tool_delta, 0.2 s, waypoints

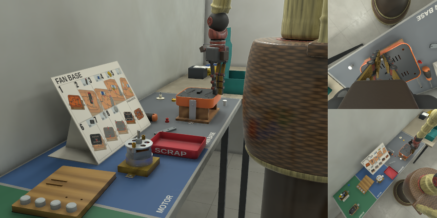R 218 296 1347, 1 100 -1, -76 1 -65, 15. Base. Camera 414, 0 27 96, 100 0 0

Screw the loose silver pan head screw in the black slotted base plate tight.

R501497499500498499501 B500500500
